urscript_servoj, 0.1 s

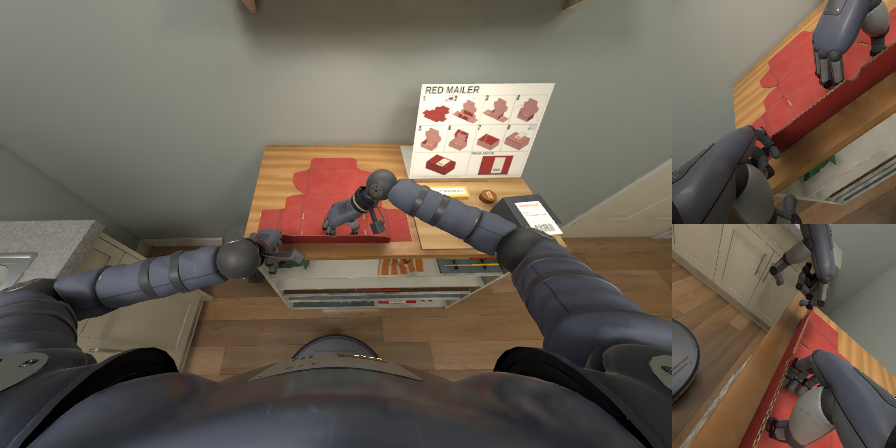R joints 50 28 -69 93 74 -65 -37, 465 -23 900, 1 -9 -100, -1 100 -9, 41, tips 15 19 125, 21 74 125, 4 76 125, -12 76 122, -27 78 109. L joints 35 52 -73 134 13 -83 78, 383 161 920, -3 0 -100, -100 0 3, 31, tips 16 -15 108, 16 -79 109, 6 -44 74, -10 -40 66, -22 -39 60. Torso joints 797. Base. Head 0 57. Camera 116 -1 1495, 54 0 -84, 0 -100 0
servoj([0.8702, 0.4846, -1.2089, 1.6153, 1.2841, -1.1268, -0.6449]) # right
rq_move(147) # right
set_thumb([0.015, 0.019, 0.125]) # right
set_index([0.021, 0.074, 0.125]) # right
set_middle([0.004, 0.076, 0.125]) # right
set_ring([-0.012, 0.076, 0.122]) # right
set_little([-0.027, 0.078, 0.109]) # right
servoj([0.6151, 0.9132, -1.2789, 2.3409, 0.2348, -1.4526, 1.3590]) # left
rq_move(171) # left
set_thumb([0.016, -0.015, 0.108]) # left
set_index([0.016, -0.079, 0.109]) # left
set_middle([0.006, -0.044, 0.074]) # left
set_ring([-0.010, -0.040, 0.066]) # left
set_little([-0.022, -0.039, 0.060]) # left
set_torso([0.797])
set_base([0.000, 0.000, 0.0000])
set_head([-0.0017, 0.9975])

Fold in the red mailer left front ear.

servoj([0.8660, 0.4710, -1.2266, 1.5839, 1.2659, -1.1286, -0.6496]) # right
rq_move(124) # right
set_thumb([0.015, 0.018, 0.124]) # right
set_index([0.021, 0.086, 0.127]) # right
set_middle([0.003, 0.080, 0.127]) # right
set_ring([-0.012, 0.075, 0.122]) # right
servoj([0.6507, 0.8594, -1.2575, 2.2592, 0.2519, -1.4329, 1.3264]) # left
set_index([0.015, -0.079, 0.109]) # left
set_little([-0.021, -0.039, 0.060]) # left
set_torso([0.796])
set_base([0.000, 0.000, 0.0003])
